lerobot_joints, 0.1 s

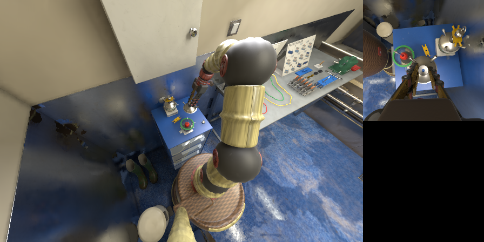R joints 28 3 33 93 21 60 -127, 504 -156 193, 3 33 -94, 100 -6 1, 28. Torso joints 258. Camera 37 158 855, 47 -24 -85, -45 -89 0
{"j1.pos": 28.3, "j2.pos": 3.3, "j3.pos": 33.1, "j4.pos": 93.2, "j5.pos": 20.9, "j6.pos": 60.0, "j7.pos": -126.8, "grip.pos": 21, "t1.pos": 257.7}

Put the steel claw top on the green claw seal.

{"j1.pos": 27.4, "j2.pos": -3.9, "j3.pos": 31.7, "j4.pos": 98.1, "j5.pos": 19.9, "j6.pos": 64.2, "j7.pos": -126.1, "grip.pos": 16, "t1.pos": 257.7}
